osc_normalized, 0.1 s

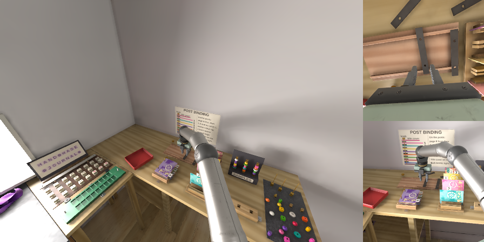R 771 17 57, 10 -5 -99, -63 -78 -2, 34. Base. Camera 23 139 736, 88 -11 -46, -12 -99 0

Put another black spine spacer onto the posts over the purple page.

[0.025, -0.031, -0.009, 0.001, 0.013, 0.036, 0.39, 0.000, 0.000, 0.000]
